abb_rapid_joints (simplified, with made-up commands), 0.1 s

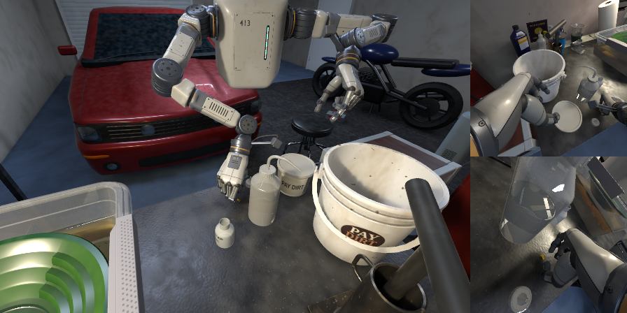R joints 63 24 -108 91 -156 78 -62, 453 -98 13, 2 -2 -100, 88 -47 3, 10, tips 17 29 107, 18 65 108, 6 43 74, -10 41 66, -22 39 60. L joints 81 83 -90 139 -130 48 -87, 400 157 262, 11 -51 -85, -98 -21 0, 31, tips 15 -15 125, 15 -79 126, 6 -44 74, -10 -40 66, -22 -39 60. Torso joints 831. Camera 913 -167 497, -81 11 -58, 12 99 2
T_ROB_R: MoveAbsJ [62.6,24.1,-108.2,90.7,-156.3,78.4,-61.7], v10, fine, tool0;
T_ROB_R: g_MoveTo 10.2;
T_ROB_R: Set_thumb [17.3,28.7,106.6];
T_ROB_R: Set_index [17.9,64.7,107.8];
T_ROB_R: Set_middle [5.9,43.2,74.2];
T_ROB_R: Set_ring [-10.1,40.6,66.0];
T_ROB_R: Set_little [-21.7,38.9,59.7];
T_ROB_L: MoveAbsJ [81.4,83.1,-90.3,138.6,-130.1,47.8,-86.9], v10, fine, tool0;
T_ROB_L: g_MoveTo 31.2;
T_ROB_L: Set_thumb [15.3,-14.9,124.5];
T_ROB_L: Set_index [15.3,-78.6,125.7];
T_ROB_L: Set_middle [6.3,-43.6,74.2];
T_ROB_L: Set_ring [-10.0,-40.2,65.9];
T_ROB_L: Set_little [-21.7,-39.0,59.7];
Set_torso [831.2];

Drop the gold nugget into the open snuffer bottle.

T_ROB_R: MoveAbsJ [62.5,23.6,-108.2,90.2,-156.3,78.3,-61.6], v20, fine, tool0;
T_ROB_R: g_MoveTo 10.4;
T_ROB_R: Set_thumb [17.3,28.6,106.6];
T_ROB_R: Set_index [17.9,64.8,107.9];
T_ROB_R: Set_middle [5.8,43.2,74.3];
T_ROB_R: Set_ring [-10.0,40.9,66.1];
T_ROB_R: Set_little [-21.4,39.7,59.2];
T_ROB_L: g_MoveTo 30.9;
T_ROB_L: Set_thumb [15.3,-14.6,124.5];
T_ROB_L: Set_index [15.3,-78.4,125.7];
T_ROB_L: Set_middle [6.3,-43.6,73.9];
T_ROB_L: Set_ring [-10.1,-40.8,65.1];
T_ROB_L: Set_little [-21.5,-39.0,59.7];
